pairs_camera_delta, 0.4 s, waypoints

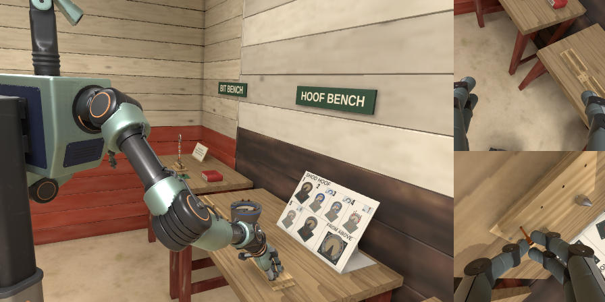R 166 406 1026, 45 69 57, 9 -67 73, 0, tips 0 -8 146, 12 9 147, -12 6 146. L -472 54 1443, 29 61 74, 96 -15 -25, 126, tips 0 75 145, 12 -74 147, -12 -74 147. Base. Camera 675, 4 -97 -22

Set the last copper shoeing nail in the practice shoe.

R: position x=+1 y=-5 z=-1 thumb thumb_x=+0 thumb_y=+20 thumb_z=-11 index index_x=+0 index_y=-19 index_z=-9 middle middle_x=+0 middle_y=-12 middle_z=-7 | L: position x=+0 y=+0 z=+0 rotation rx=-0.1 ry=+0.0 rz=+0.0 grip=-1 thumb thumb_x=+0 thumb_y=+0 thumb_z=+0 index index_x=+0 index_y=+1 index_z=+0 middle middle_x=+0 middle_y=+1 middle_z=+0 | base forward=+0 left=+1 turn_left=+0.0
